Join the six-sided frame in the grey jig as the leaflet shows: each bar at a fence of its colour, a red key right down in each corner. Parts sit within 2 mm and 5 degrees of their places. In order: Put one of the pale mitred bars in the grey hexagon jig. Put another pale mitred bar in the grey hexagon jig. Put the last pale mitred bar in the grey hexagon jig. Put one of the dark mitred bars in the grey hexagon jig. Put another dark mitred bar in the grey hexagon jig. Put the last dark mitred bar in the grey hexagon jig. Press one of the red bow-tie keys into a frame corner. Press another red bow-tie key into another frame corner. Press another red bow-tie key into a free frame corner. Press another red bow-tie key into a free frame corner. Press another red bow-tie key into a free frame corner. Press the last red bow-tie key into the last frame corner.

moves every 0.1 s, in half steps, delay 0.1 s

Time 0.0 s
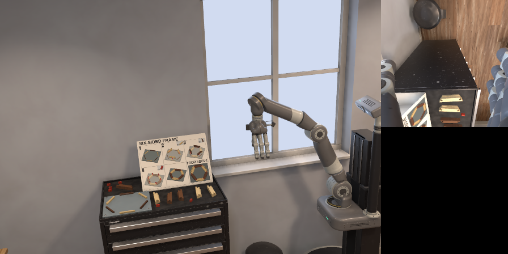C518 R583704743500600500509500400152t500408676i530590678m500590678r470590678e666687751

hold
R500498500
R500494500e500494500
R500488500e500486500
R500480500e500478500
R500472500e500472500
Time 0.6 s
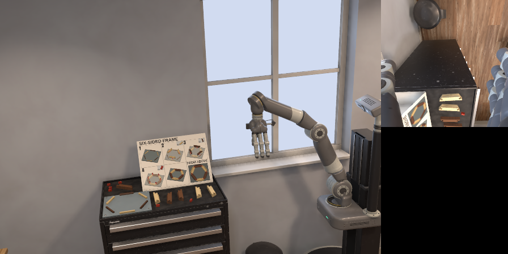C518 R583702743500600500509500400152t500408676i530590678m500590678r470590678e666686751

R500468500e500466500
R500462502e500462500
R500456502e498460500
R500450500e492462499
R500448500e490464498
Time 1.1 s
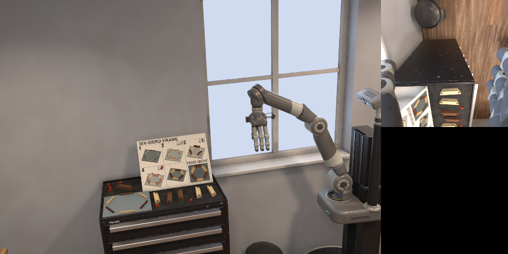C518 R583691743500600500509500400152t500408676i530590678m500590678r470590678e666676751

R500456500e496462499
R500462500e500460500
R500458498e498460500
R500456500e498460500
R500462500e502458500
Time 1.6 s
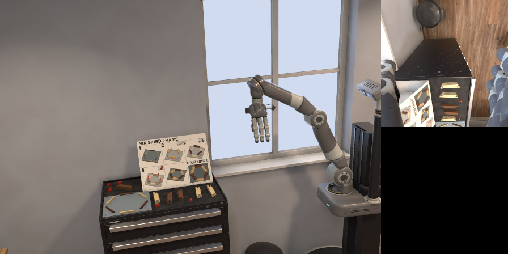C518 R583679743500600500509500400152t500408676i530590678m500590678r470590678e665666751

R500462500e502458500
R500458500e500460500
R500458500e500460500
R500458500e498460500
R500458500e500460500
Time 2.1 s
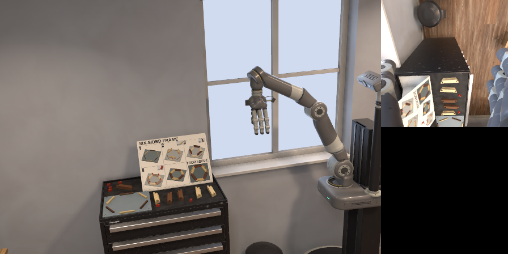C518 R583668743500600500509500400152t500408676i530590678m500590678r470590678e665654751

R500462500e502458500
R500460500e500460500
R500458500e498460500
R500460500e500460500
R500460500e502460500
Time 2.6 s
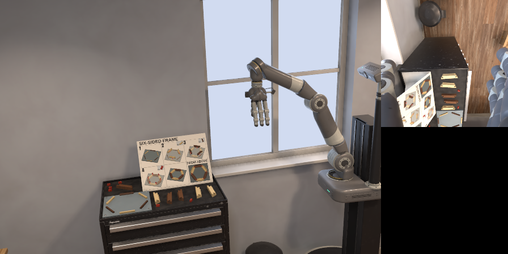C518 R583656743500600500509500400152t500408676i530590678m500590678r470590678e665643751

R500460500e502458500
R500458500e500458500
R500458500e500458500
R500458500e500460500
R500460502e500460500
